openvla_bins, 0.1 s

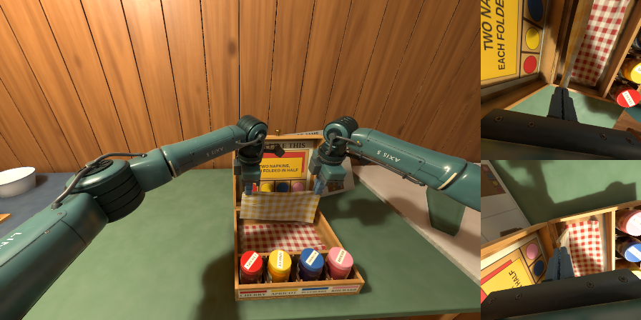R 244 94 555, 0 79 61, 5 61 -79, 2. L 25 94 547, -1 79 61, 4 61 -79, 1. Base. Camera 519, 0 -89 -46

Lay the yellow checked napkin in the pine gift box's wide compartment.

128 138 132 128 128 128 7 128 139 133 130 128 128 5 128 128 128
